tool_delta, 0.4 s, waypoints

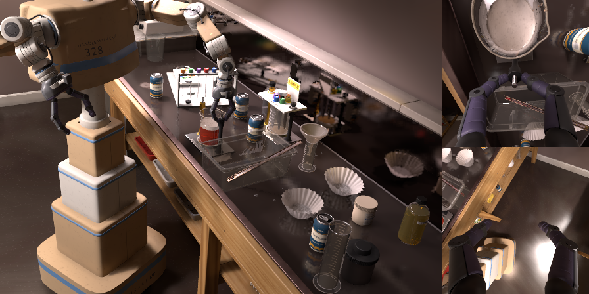R -375 688 1283, 54 82 -17, -53 18 -83, 84, tips 0 -51 146, 0 50 146. L 65 890 1755, 0 100 -1, 90 0 44, 19, tips 0 17 146, 0 -18 146. Base. Camera 1059, 3 50 86, 100 -7 0

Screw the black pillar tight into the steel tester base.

R499500500500500500501t500500500i500500500 L503501500500501596485t500488495i500518493 B500500500
